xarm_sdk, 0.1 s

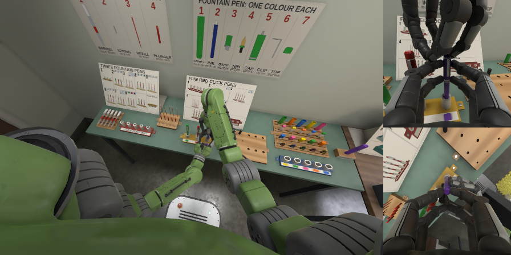R 513 20 149, 0 0 -100, -77 -64 0, 9, tips 18 -12 146, 18 13 146, -18 6 144, -18 -6 144. L 519 6 102, 99 -15 -2, -15 -99 0, 11, tips 19 13 146, 18 -14 146, -18 -14 146, -18 13 146. Base. Camera 99 15 840, 51 11 -86, 22 -98 0
right.set_servo_cartesian([512.6, 20.0, 149.3, -179.9, 0.0, -50.3])
right.set_gripper_position(61)
right.move_thumb(18.3, -12.4, 145.6)
right.move_index(18.4, 12.6, 145.9)
right.move_middle(-18.4, 5.8, 144.0)
right.move_ring(-18.4, -5.9, 144.1)
left.set_servo_cartesian([518.9, 6.0, 102.2, 175.2, -89.0, -3.9])
left.set_gripper_position(72)
left.move_thumb(18.8, 12.9, 146.1)
left.move_index(18.4, -13.8, 146.1)
left.move_middle(-18.4, -13.7, 145.5)
left.move_ring(-18.4, 13.0, 145.5)
base.move(0.0, 0.0, 0.0)

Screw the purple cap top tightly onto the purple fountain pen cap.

right.set_servo_cartesian([520.1, 23.8, 149.6, -179.9, 0.0, -77.3])
right.set_gripper_position(0)
right.move_thumb(18.3, -3.8, 141.8)
right.move_index(18.4, -0.2, 140.9)
right.move_middle(-18.4, -2.7, 140.3)
right.move_ring(-18.4, 2.4, 140.3)
left.set_servo_cartesian([518.8, 5.8, 102.1, 175.8, -89.1, -4.6])
left.set_gripper_position(0)
left.move_thumb(18.8, 7.0, 143.9)
left.move_index(18.4, -4.5, 142.7)
left.move_middle(-18.4, -5.9, 142.6)
left.move_ring(-18.4, 4.4, 142.3)
base.move(0.0, 0.1, 0.0)
